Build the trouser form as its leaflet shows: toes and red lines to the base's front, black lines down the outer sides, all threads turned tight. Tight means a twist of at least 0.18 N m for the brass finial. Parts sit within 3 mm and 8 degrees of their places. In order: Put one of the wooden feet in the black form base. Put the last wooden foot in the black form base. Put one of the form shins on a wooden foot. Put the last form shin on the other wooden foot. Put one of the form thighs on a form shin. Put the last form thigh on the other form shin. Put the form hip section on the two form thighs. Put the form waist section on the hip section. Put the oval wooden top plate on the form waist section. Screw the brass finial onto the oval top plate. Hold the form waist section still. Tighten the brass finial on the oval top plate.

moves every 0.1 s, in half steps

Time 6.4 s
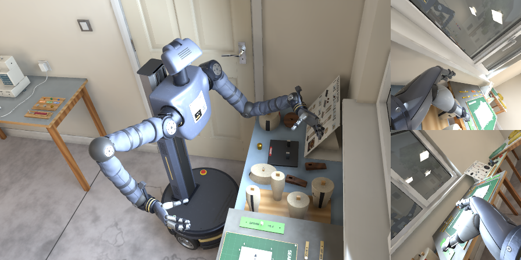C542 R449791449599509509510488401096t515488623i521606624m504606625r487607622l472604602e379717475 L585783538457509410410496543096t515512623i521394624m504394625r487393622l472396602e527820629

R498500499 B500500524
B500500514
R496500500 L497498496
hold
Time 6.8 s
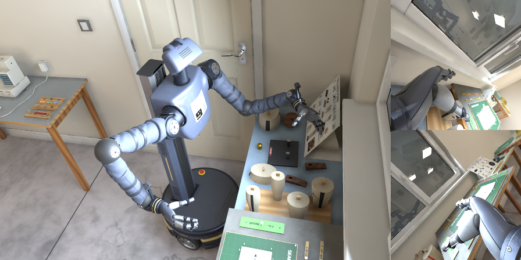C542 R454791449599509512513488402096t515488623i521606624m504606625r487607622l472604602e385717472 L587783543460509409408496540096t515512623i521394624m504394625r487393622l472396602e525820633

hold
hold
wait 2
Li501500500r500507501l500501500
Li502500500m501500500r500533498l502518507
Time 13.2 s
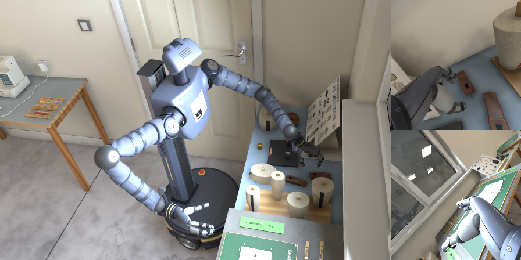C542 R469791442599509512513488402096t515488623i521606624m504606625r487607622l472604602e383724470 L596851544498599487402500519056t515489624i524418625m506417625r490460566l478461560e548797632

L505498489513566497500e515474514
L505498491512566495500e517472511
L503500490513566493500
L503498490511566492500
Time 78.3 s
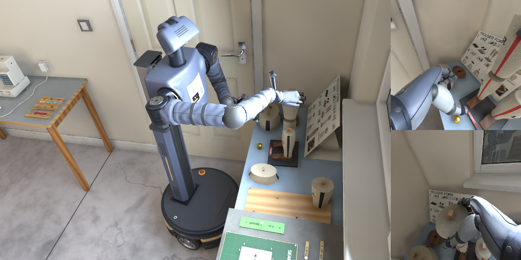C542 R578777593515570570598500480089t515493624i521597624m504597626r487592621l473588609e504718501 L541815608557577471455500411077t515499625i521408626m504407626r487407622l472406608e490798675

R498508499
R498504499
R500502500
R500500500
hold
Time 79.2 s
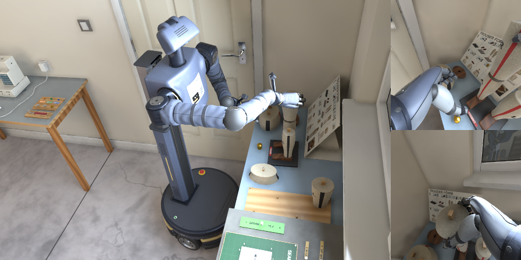C542 R578779592515570570598500480089t515493624i521597624m504596626r487592621l473588609e504720501 L541815608557577471455500411077t515499625i521408626m504407626r487407622l472406608e490798675

R500516500t501530503i499474500r500496501
R500512500
R498508499t501522503i500481501m500489499r500497500
Rt500508502i500494501m500496500r500499500
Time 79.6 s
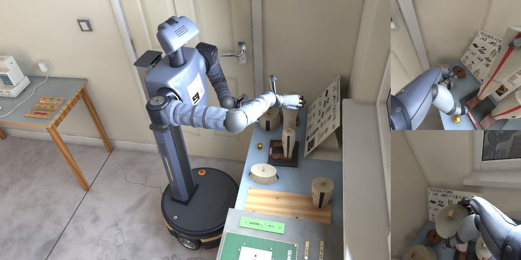C542 R578782592515570570598500480090t516492624i521597624m504596625r487591622l473588609e505723501 L541815608557577471455500411077t515499625i521408626m504407626r487407622l472406608e490798675

Rt499500500i500501500m500501500r500501499l500501500
R500500500t499499499i500502500m500503500r500503500
Rt500498498i500503500m500503500r500504500l500503499
Rt500497498i500503500m500504500r500505500l500504499
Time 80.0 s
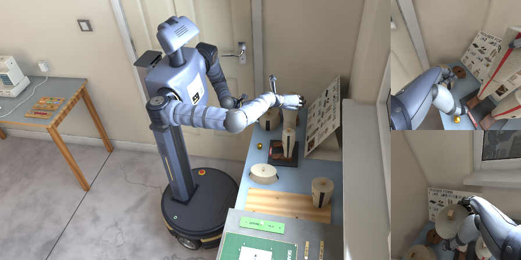C542 R578782592515570570598500480096t515489622i521601624m504600625r487595622l473590609e505723501 L541815608557577471455500411077t515499625i521408626m504407626r487407622l472406608e490798675

Rt500492496i500511497m500511498r500513499l500512495
Rt500494498i500509498r500515498l500512494
Rt500497499i500505498l500509495
R498498499t500502501l500505497
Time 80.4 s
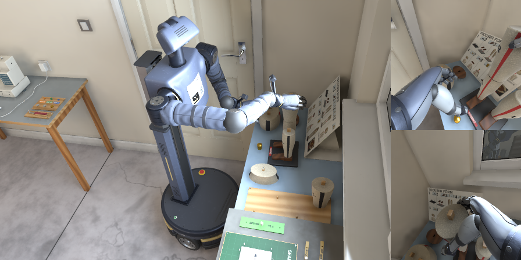C542 R578782592515570570598500480096t515483620i521610622m504610624r487610620l473600604e505723501 L541815608557577471455500411077t515499625i521408626m504407626r487407622l472406608e490798675

R496490491t500502501i500499500l500505497
R496478478t500501501r501500500e492476485
R492470458500502500500l499504498e482464469
R488472440500504500500t500501501i500498501m500499501r500498501l498504498e476466459
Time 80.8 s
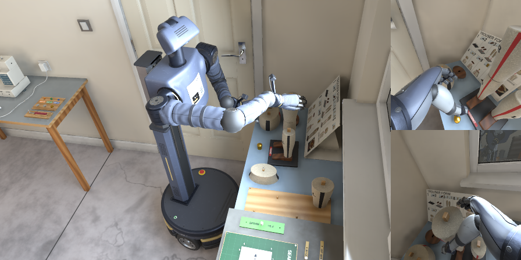C542 R577777586516570570598500479096t515484621i521609622m504610624r488611620l473604602e503719497 L541815608557577471455500411077t515499625i521408626m504407626r487407622l472406608e490798675

R486490417500512500500t500505502m500497501
R485514396500520500500t500501501i500499501m500499501r500499500
R485534383502522501500e449532423
R487542379502520501500
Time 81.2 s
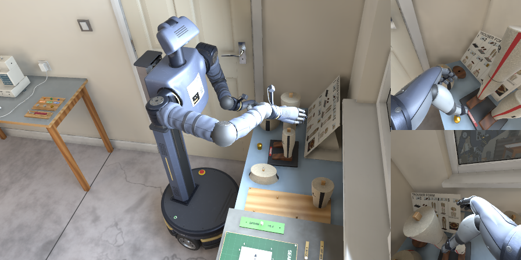C542 R574781564525570567594500466096t515485622i521608623m504609625r488609620l471606601e493721482 L541815607557577471455500411077t515499625i521408626m504407626r487407622l472406608e490798675

R488548382499522502500
R487552384499528502500e442544442
R488554386500530500500e446546452
R489554385500532500500e446548460
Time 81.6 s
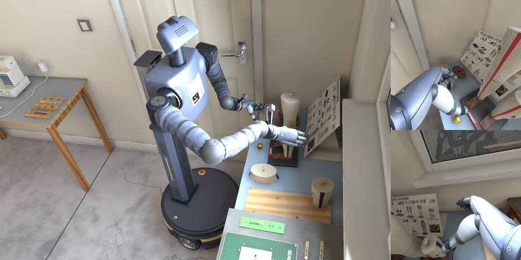C542 R572792539538570561585500447096t515485622i521608623m504609625r488609620l471606601e481730470 L541814608557577471455500411077t515499625i521408626m504407626r487407622l472406608e490798675

R495556385499534502500e453548469
R503560387499534502500e460544478
R514564393500534500500e473548491
R523568397500534500500e485546499
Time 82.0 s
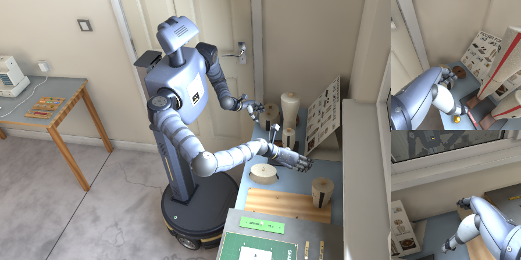C542 R574805515551570550569501428096t515485622i521608623m504609625r488609620l471606601e473740465 L541814607557577471455500411077t515499625i521408626m504407626r487407622l472406608e490798675

R536570402498534499500e503546513
R545574411497532501500e516552526
R551568425499528502500e520560535
R552562441500522500500
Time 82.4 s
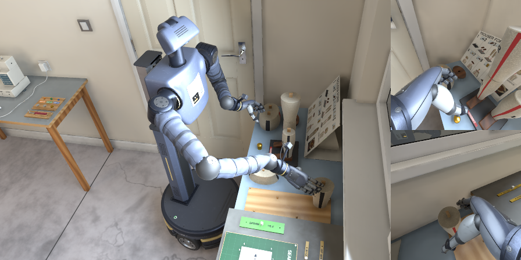C542 R583820496560571538552501415096t515485622i521608623m504609625r488609620l471606601e474751469 L541815607557577471455500411077t515499625i521408626m504407626r487407622l472406608e490798675

R542546461500514500500
R529526479498508499500
R513510491498504499500
hold
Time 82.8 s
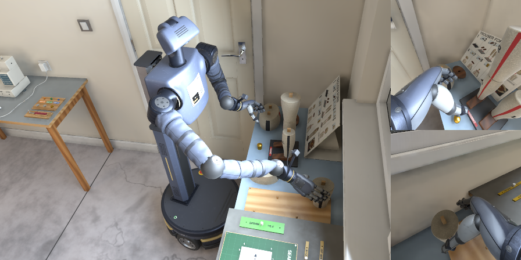C542 R589825491562571534548500412096t515485622i521608623m504609625r488609620l471606601e478757475 L541815608557577471455500411077t515499625i521408626m504407626r487407622l472406608e490798675

hold
R501500503
R503500504
R506504505
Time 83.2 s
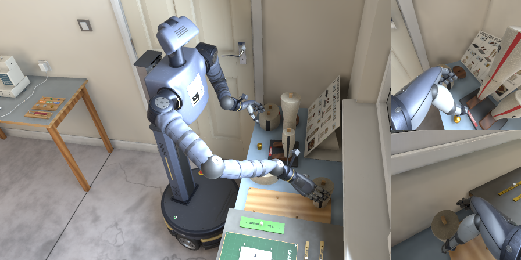C542 R589825492562571534548500412096t515485622i521608623m504609625r488609620l471606601e479757475 L541814607557577471455500411077t515499625i521408626m504407626r487407622l472406608e490798675

R512510508
R520522514
R527532518
R529534519
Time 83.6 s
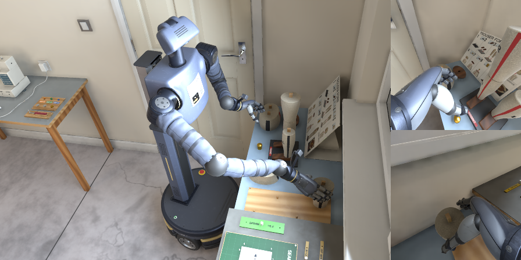C542 R594830495562571534548500412096t515485622i521608623m504609625r488609620l471606601e482760480 L541814607557577471455500411077t515499625i521408626m504407626r487407622l472406608e490798675

R525528513t500505502i500496502m500494501r500497501l501495503
R518520509t500513502i500488502m500486500r500489501l501490506
R511512505t500512502
R505508503t500504501i500497501m500501500r500492501l500496502
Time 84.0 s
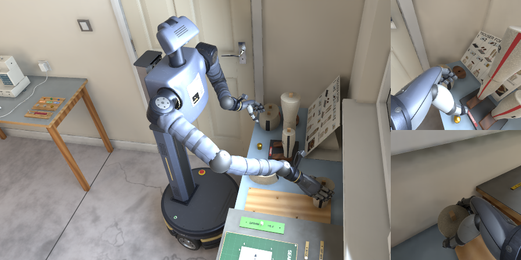C542 R597834496562571534548500412089t516494624i521599625m504597625r488599621l472597606e486764487 L541814608557577471455500411077t515499625i521408626m504407626r487407622l472406608e490798675

R502506501t499512503i500495502m500502501
R501506503t499525503i499488503m500498501
Rt499535501i499480503m501492500
R502506501t499533501i499479503
Rt499530500i499476503m500492500r500499500l500499501
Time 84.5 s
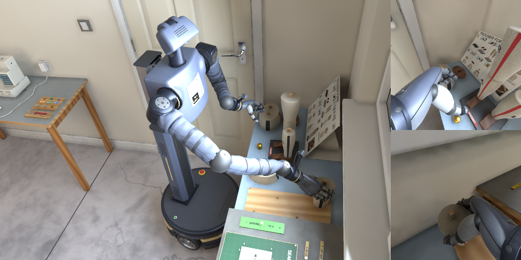C542 R597834497562571534548500412085t517500625i521602625m504599625r488596622l472597606e486764487 L541814608557577471455500411077t515499625i521408626m504407626r487407622l472406608e490798675

Rt498528500m500491501
R501498498e498498504 L500494500e501494498
R501486498e498486504 L500482500e501482498
R501470498e499470502 L501468498e501468498
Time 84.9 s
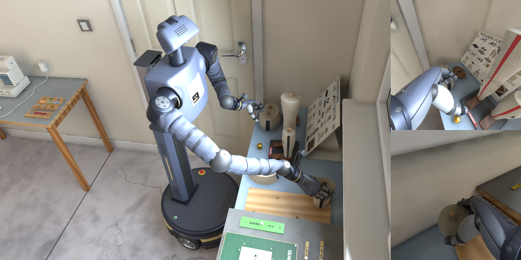C542 R597833497562571534548501412084t514500625i521601625m504599626r488596622l473594607e486763488 L541813608557577471455500411077t515499625i521408626m504407626r487407622l472406608e490796675

R498452499e499458497 L500456500e502460496
R496442498e496450491 L497446501e503458495
R498446499t503528500e498452495 L497450501e502460496
R500454500e499458497 L500456500e499460497
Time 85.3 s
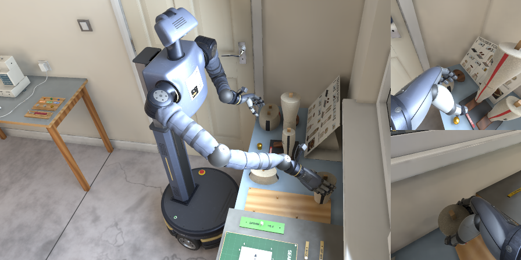C542 R597822497562571534548500412084t513500625i521601625m504599626r488596622l473594607e486753487 L541802607557577471455500411077t515499625i521408626m504407626r487407622l472406608e490788674

R500460500e500460500 L502460501e498460499
R500460500e500460500 L500462500e500460500
R499460502e500460500 L498462499e501460498
R497458501e500460500 L500460500e501460498
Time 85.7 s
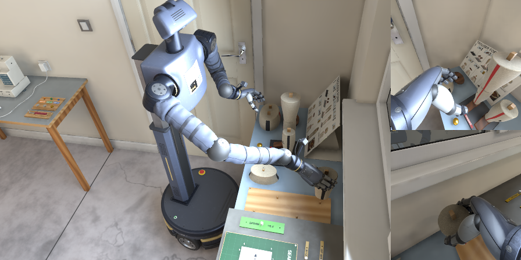C542 R597814497562571534548500412084t514500625i521600625m504599626r488596622l473594607e486745487 L541794607557577471455500411077t515499625i521408626m504407626r487407622l472406608e490779674

R498458499t504528500e498458499 L500458500e500458500
R499460497e500458500 L499460502e500458500
R500460500e500460500 L499460502e500460500
R499458502e500462500 L499462502e500460500
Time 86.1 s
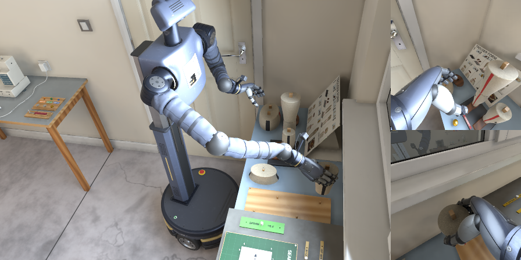C542 R597806496562571534548500412084t515500625i521600625m504598626r488596622l473594607e486736487 L541785607557577471455500411077t515499625i521408626m504407626r487407622l472406608e490771674

R499458502e500460500 L500460500e501460498
R500462500e501462503 L498462499e498460499
R500470500e503466508 L497472501e496458503
R499484502e503478508 L499486502e498470504
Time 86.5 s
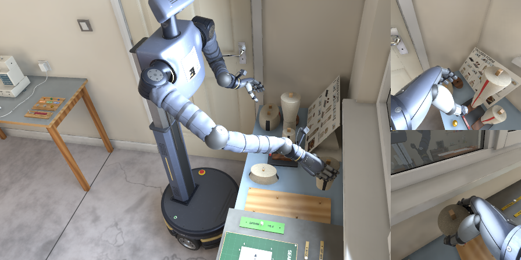C542 R597798496562571534548500412084t515500625i521600625m504598626r488596622l473595607e486728487 L541778607557577471455500411077t515499625i521408626m504407626r487407622l472406608e490762674

R497494501 L500496500e500488500
hold
R501496498 L500498500
hold
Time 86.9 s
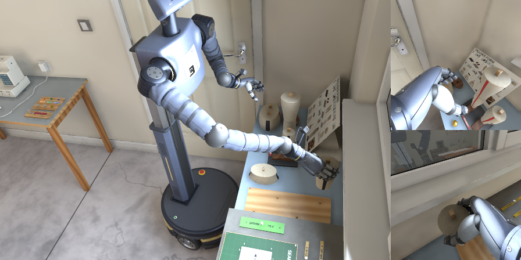C542 R597797497562571534548500412084t515500625i521600625m504598626r488596622l473595607e486727488 L541777607557577471455500411077t515499625i521408626m504407626r487407622l472406608e490760675

hold
R496494507
R493488519
R486478542
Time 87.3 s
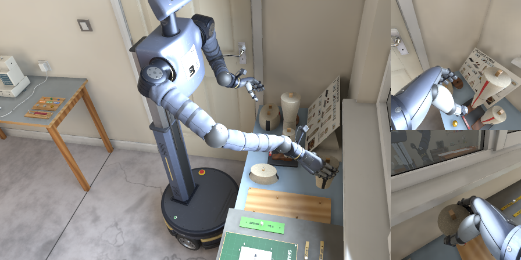C542 R597796498562571534548500412084t515500625i521600625m504598626r488596622l473595607e486727487 L541777608557577471455500411077t515499625i521408626m504407626r487407622l472406608e490760675

R477466567
R469456588501498498500e495486484
R464450603
R462448611500498500500
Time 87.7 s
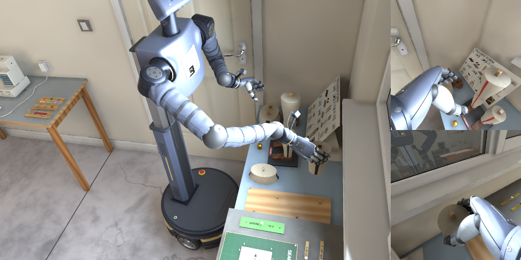C542 R591788515562570534548500412084t515500625i521600625m504598626r488596622l473595607e485725484 L541777607557577471455500411077t515499625i521408626m504407626r487407622l472406608e490760675

R463448613500496500500e512494511
R463448613e520492519
R462452615e521502529
R461460617500498500500e515526541
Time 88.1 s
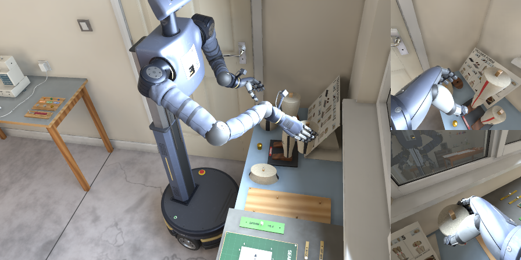C542 R583778539562570535549500413084t515500625i521600625m504598626r488596622l473595607e488725488 L541777608557577471455500411077t515499625i521408626m504407626r487407622l472406608e490760675

R460466619500496500500t501527500
R463476613
R467488602500498500500
R474498579500498500500e518514549
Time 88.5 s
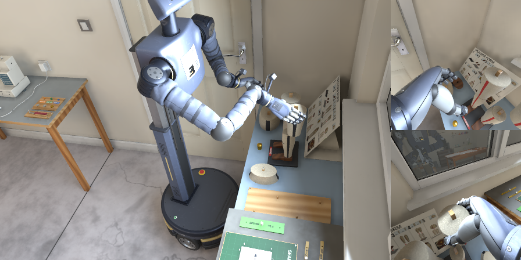C542 R575773563561570536551500414084t515500625i521600625m504598626r488596622l473595607e492731500 L541777608557577471455500411077t515499625i521408626m504407626r487407622l472406608e490760675

R483502552e508514533
R491504527e499516520
L499498497
R497498501
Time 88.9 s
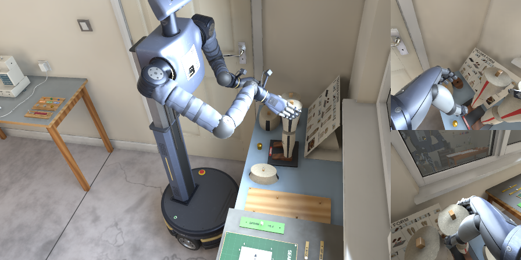C542 R573773570561570536551500414084t514500625i521600625m504598626r488596622l473595607e493733505 L541777608557577471455500411077t515499625i521408626m504407626r487407622l472406608e490760675

hold
Rt503527501m500491500 L499500502
R499500502
hold
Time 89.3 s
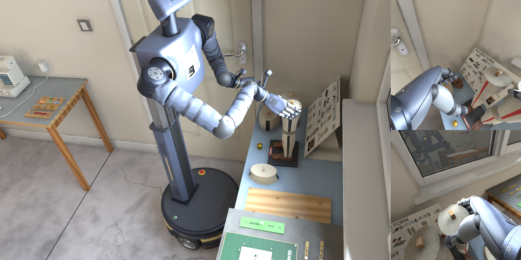C542 R573773570561570536551500414084t514500625i521600625m504598626r488596622l473595607e493733505 L541777608557577471455500411077t515499625i521408626m504407626r487407622l472406608e490760675

R496500503503500499500
R496502503504502497500
R495502502504502496500
R494502504e489516504
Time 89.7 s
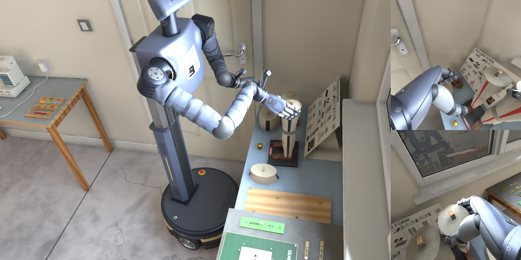C542 R572774571563568537551501414084t515500625i521600625m504598626r488596622l473595607e492734505 L541777608557577471455500411077t515499625i521408626m504407626r487407622l472406608e490760675

R495502502502502496500e487520504
R496500503e487520507
Re491514504
hold
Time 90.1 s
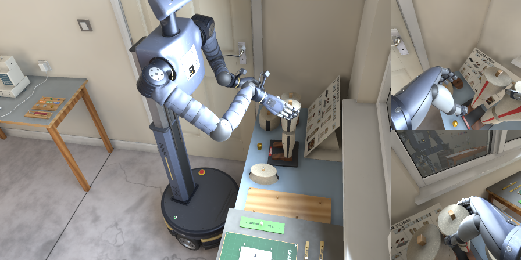C542 R572774571564567537550501413084t515500625i521599625m504598626r488596622l473595607e489738506 L541777608557577471455500411077t515499625i521408626m504407626r487407622l472406608e490760675

R500500500
R500504500
R498506499
R498508499t504527500
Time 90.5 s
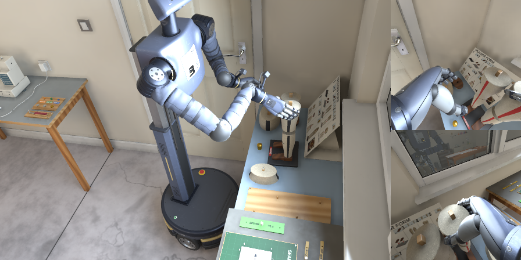C542 R572775571564567537550501413084t515500625i521599625m504598626r488596622l473595607e489739506 L541777608557577471455500411077t515499625i521408626m504407626r487407622l472406608e490760675

R498508499
R500510500 L501500498
R500510500502500501500
hold
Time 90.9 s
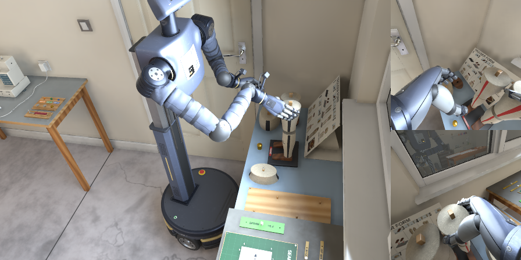C542 R572776571564567538550500413083t517500625i521599625m504598626r488596622l473595607e489739506 L541777607557577471455500411077t515499625i521408626m504407626r487407622l472406608e490760675

Rt500526500m499491500
L500500500
hold
R500504500
R500498500t499526500 L502500501
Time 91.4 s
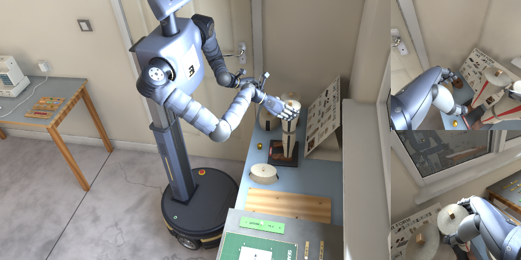C542 R572776571564567538550501413083t517500625i521599625m504598626r488596622l473595607e488739506 L541777607557577471455500411077t515499625i521408626m504407626r487407622l472406608e490760675

R502490501
R502486501
R500486500
hold
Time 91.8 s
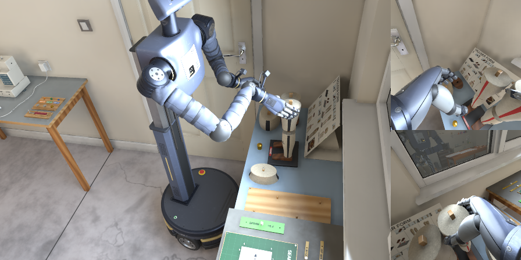C542 R572774571564567538550501413083t514500625i520598626m504598626r488596622l473595607e489739506 L541777608557577471455500411077t515499625i521408626m504407626r487407622l472406608e490760675

R498496499
hold
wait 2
L498500499
R498500499501502498500
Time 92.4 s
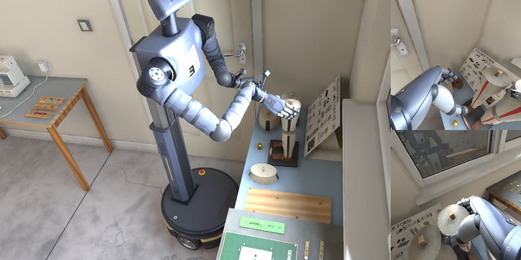C542 R572773571564567538550501413083t514500625i520598626m504598626r488596622l473595607e489739506 L541777608557577471455500411077t515499625i521408626m504407626r487407622l472406608e490760675

R498502499502504496500
R498502499504504497500
R498502499504504497500
Rt504526500i501480502m499491500
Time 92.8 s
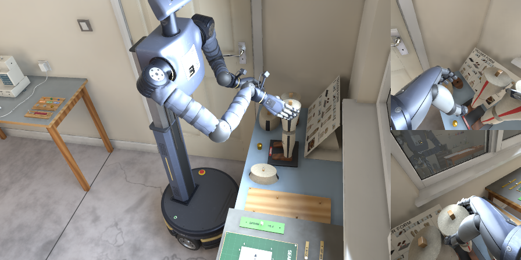C542 R572774571567565537547502412083t514500625i520598626m504598626r488596622l473595607e488740507 L541777607557577471455500411077t515499625i521408626m504407626r487407622l472406608e490760675

R498500499501502498500
R498500499e503496499
R498504499
R500506500
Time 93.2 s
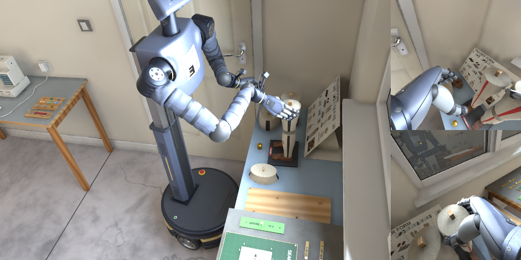C542 R572775571567564537547502412083t515500625i521598626m504597626r488596622l473595607e488740507 L541777607557577471455500411077t515499625i521408626m504407626r487407622l472406608e490760675

R499510502e491512504
R500508500e487518507
R498506499e486518506
R498504499e491512504
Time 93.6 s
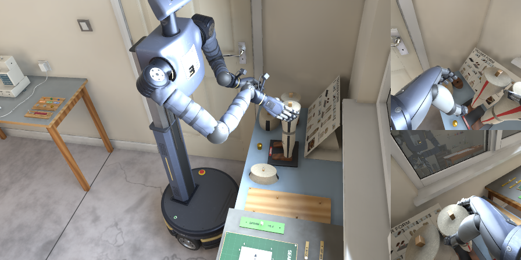C542 R572777571567564537547502412083t515500625i521598625m504597626r488596622l473595607e486743508 L541777607557577471455500411077t515499625i521408626m504407626r487407622l472406608e490760675

hold
hold
hold
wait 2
R498504499
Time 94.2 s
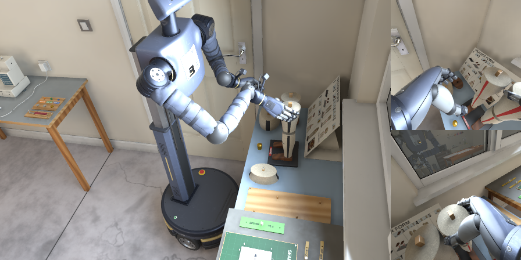C542 R572777571567564537547502412083t515500625i521598625m504597626r488596622l473595607e486743508 L541777607557577471455500411077t515499625i521408626m504407626r487407622l472406608e490760675

R500510500
R500516500
R500516500
R498512499
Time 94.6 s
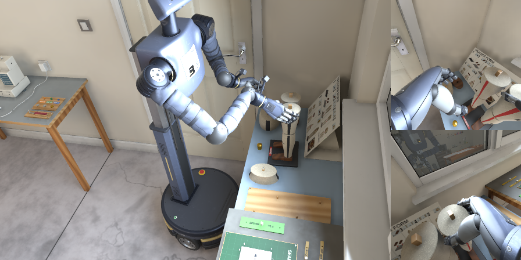C542 R572780571567564537547502412083t515500625i521598625m504597626r488596622l473595607e485745509 L541777607557577471455500411077t515499625i521408626m504407626r487407622l472406608e490760675

R498508499t503520501i500485502m499494500
Rt501507501i500495501m500498500l500501500
Rt500499500i500501500m500501500r500501500
R500498500t500498500i500502500m500502500r500503500l500502499
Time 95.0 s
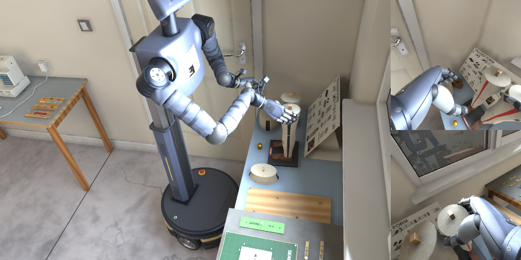C542 R572781571567564537547502412087t515497624i521600625m504599626r488596622l472595607e484745509 L541777607557577471455500411077t515499625i521408626m504407626r487407622l472406608e490760675

Rt500497500i500502500m500503500r500504500l500503499
Rt500497500i500502500m500504500r500505500l500504498
Rt500491498i500507498m500508499r500509499l500508496
Rt501490497i500508497r500508499l500506497
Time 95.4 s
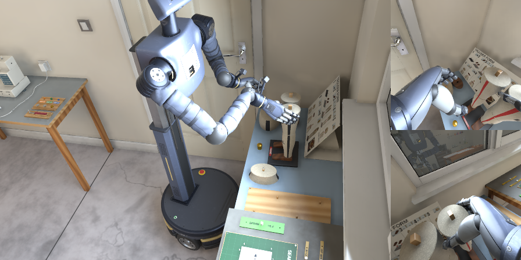C542 R572781571567564537547502412096t515490623i521606624m504605626r488605622l473601604e484745509 L541777607557577471455500411077t515499625i521408626m504407626r487407622l472406608e490760675

Ri500505498m500504499l500505497
Rt500498499i501500500l499503498
Ri500498501
Rt500502501i500498501
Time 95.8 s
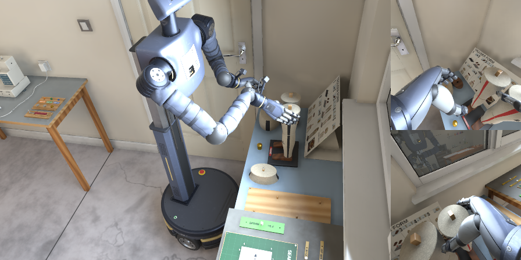C542 R572781571567564537547502412096t515486622i521608623m504608625r488608621l472602603e485745509 L541777607557577471455500411077t515499625i521408626m504407626r487407622l472406608e490760675

Rt500501501 Li500499500
Lt500503500i500495500m501498500r500508499l500502501
Lt500508500i501491500m501493500r501530490l503522503
Lt500511499i502492500m502489500r502547468l507548489
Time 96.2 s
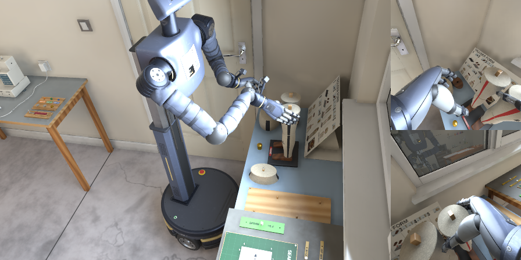C542 R572781571567564537547502412096t515486623i521607624m504608625r488608621l472602603e485745509 L541777607557577471455500411090t515506625i522400626m505402626r488431615l475423611e490760675

Lt500509498i502492499m502489500r502540454l507550462
Lr501518459l502527455
Lr501504479l500504468
Ll500499489
